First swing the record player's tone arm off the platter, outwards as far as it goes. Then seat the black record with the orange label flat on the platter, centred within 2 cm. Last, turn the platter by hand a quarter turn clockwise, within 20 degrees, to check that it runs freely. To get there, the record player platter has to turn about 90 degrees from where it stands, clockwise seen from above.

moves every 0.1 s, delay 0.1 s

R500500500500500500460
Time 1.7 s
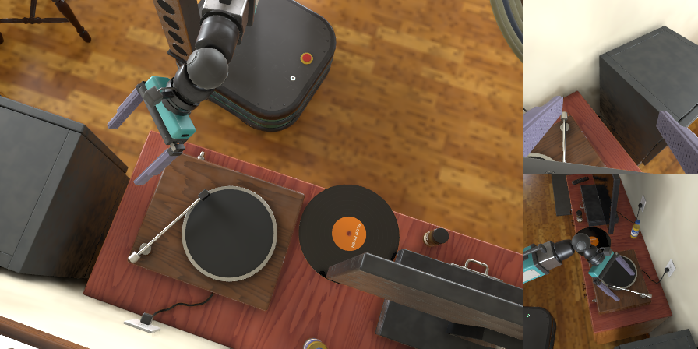C577 R429755323433564461454506589128e481718373

R503503500500500500460
R507509499501499499460
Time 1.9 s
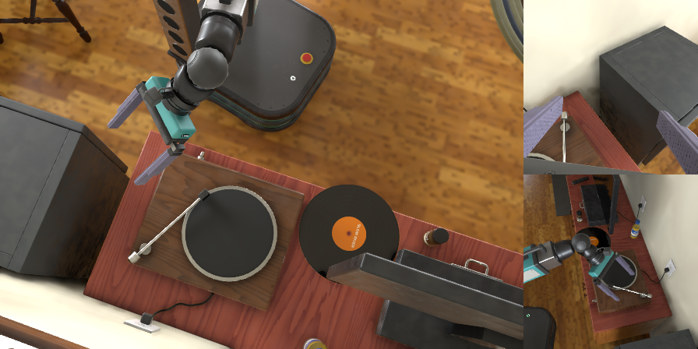C577 R429756323433564461454506589128e481718373

R514520498503497497500
R522531497505495495460
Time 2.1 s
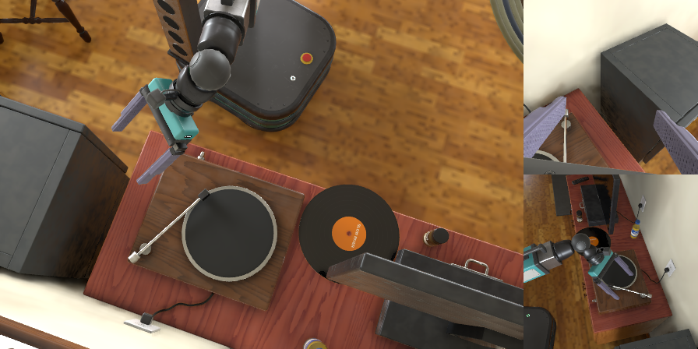C577 R431758322434565461453506588109e482719373

R529541496506494494460
R533545495506493494460
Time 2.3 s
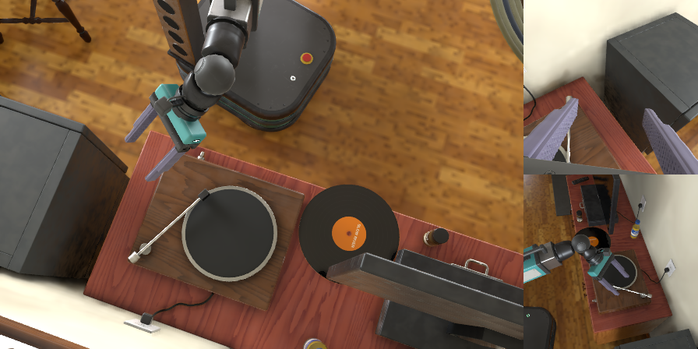C577 R436766322439569461450504586082e484722373

R535547495506493494469
R536548496507493493500
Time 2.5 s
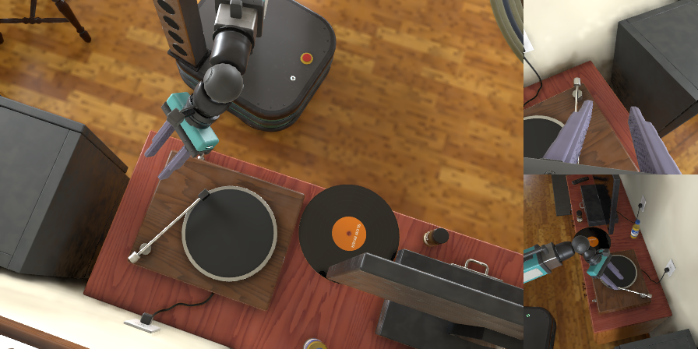C577 R444776320444573461446503584041e487728372

R535548496507493493500
R534548496507493493500
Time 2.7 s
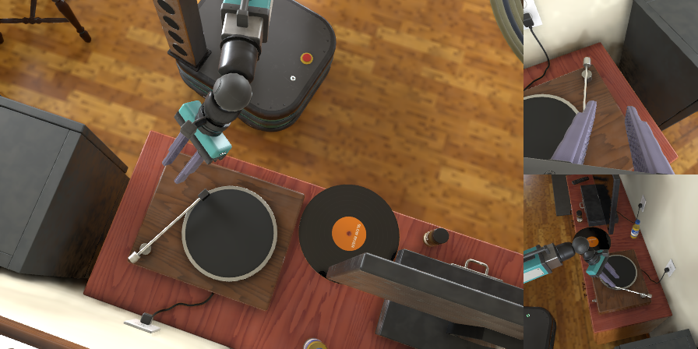C577 R451786319449577462442501581040e490734371

R533545496507493493500
R531542496506493493500
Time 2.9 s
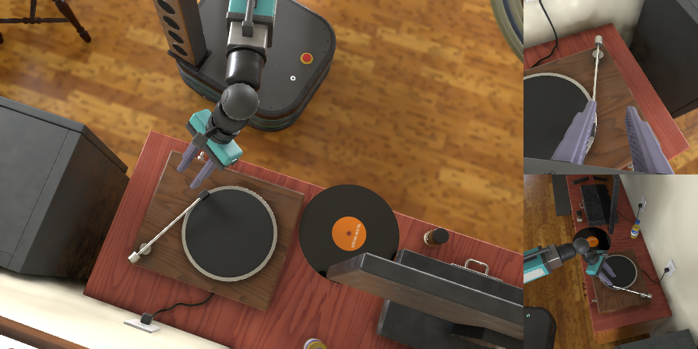C577 R458797318455581464438500578040e493740369

R525533497505495494500
R517522499503497496500
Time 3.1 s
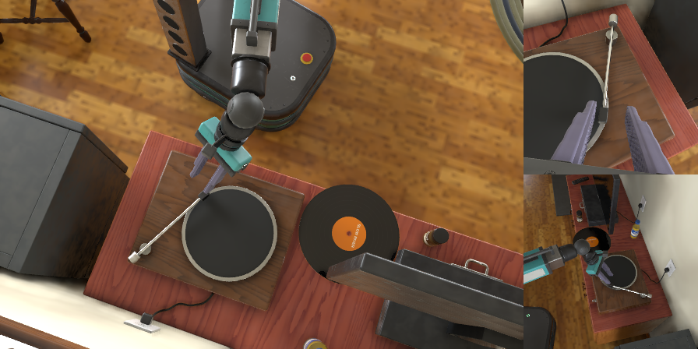C577 R465805318460585465434500575040e495745367

R509511500501498498500
R503504500
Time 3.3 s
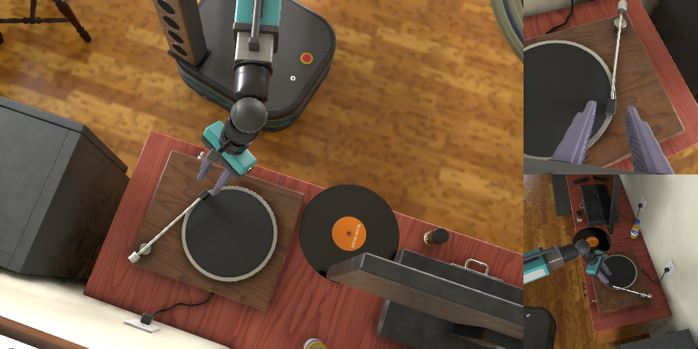C577 R468809317463586466433500574040e496748366

hold
hold
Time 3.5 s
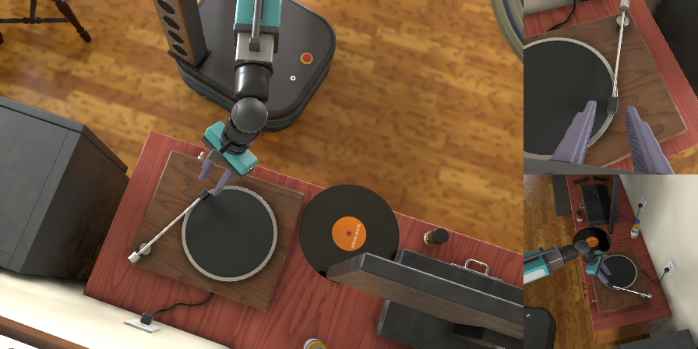C577 R468809317463586466432500574040e496749366

R500501500
R500506501
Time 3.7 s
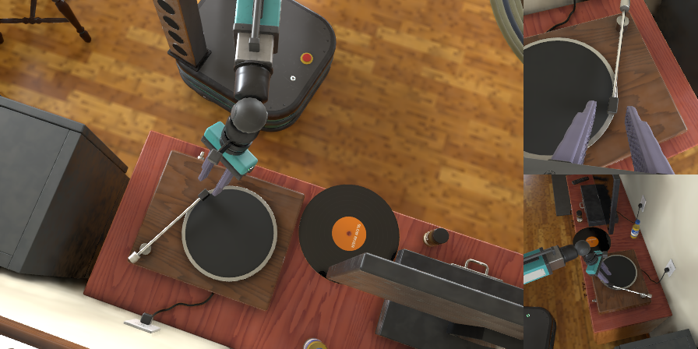C577 R468809317463586466432500574040e496749366

R499512502
R496523501
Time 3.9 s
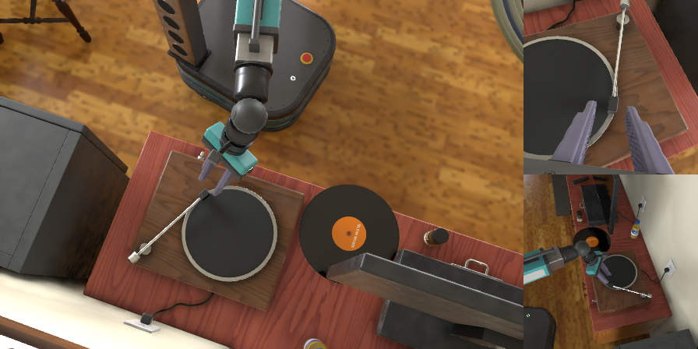C577 R468811318463586466432500574040e496750366

R493531499501499500500
R490533495
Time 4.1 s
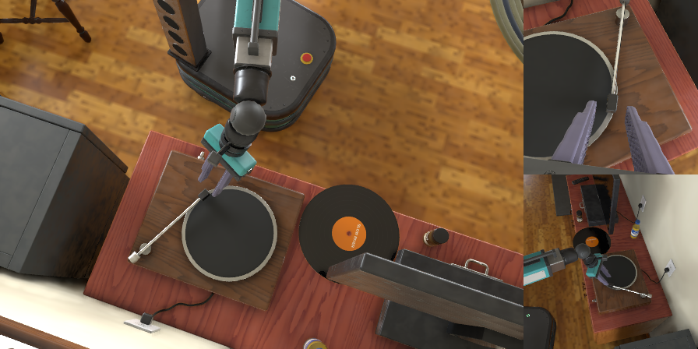C577 R467817318463587466432500574040e496753366

R488528494
R485517500500498499500
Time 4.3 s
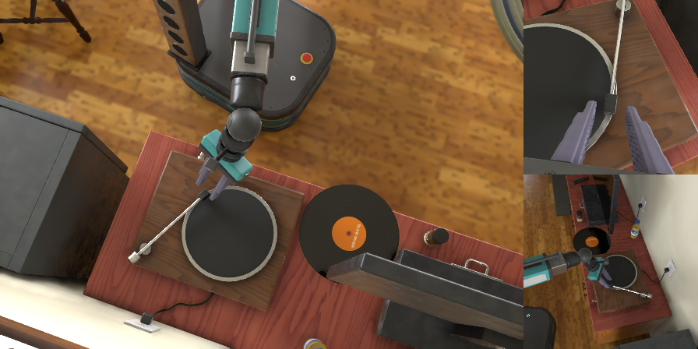C577 R465824316463587466432500573040e494759365

R482507510500495499500
R477501518501493499500
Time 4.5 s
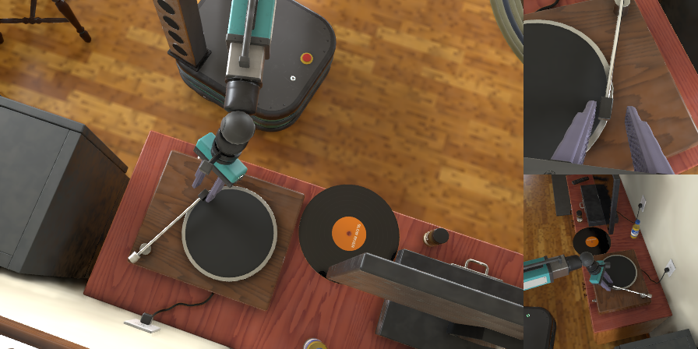C577 R461827317465587466430500572040e491763365

R474500521501492499500
R471500520502491499500
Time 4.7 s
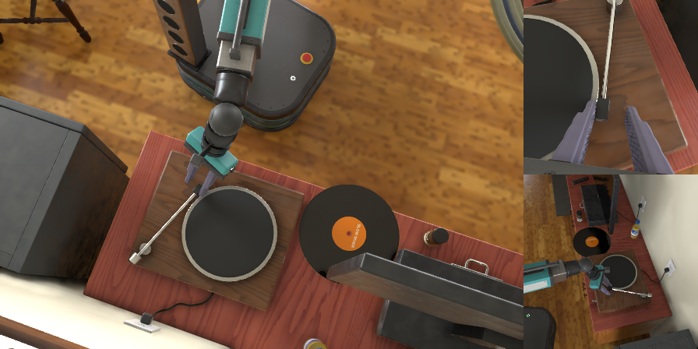C577 R456827321467588464426500568040e485763369

R470500518502491499500
R472500514501492499500
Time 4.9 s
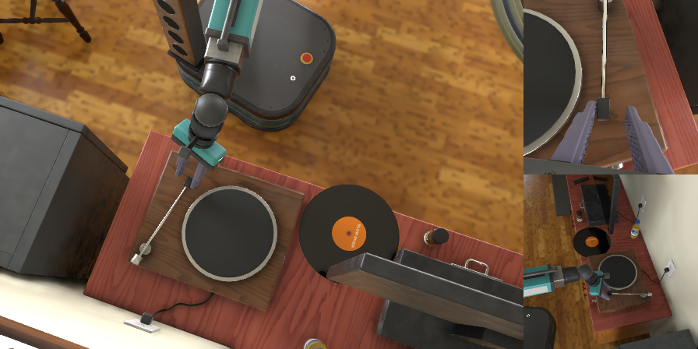C577 R450827326471588463422500562040e479762374

R476500511501494499500
R483500508501496500500
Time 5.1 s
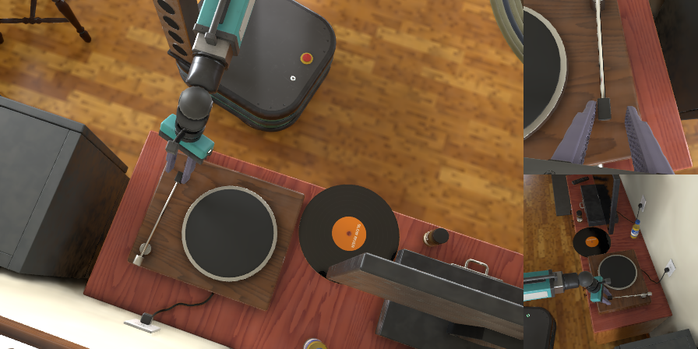C577 R444827329474589462418500558040e472762378

R490500504501497500500
R496500501
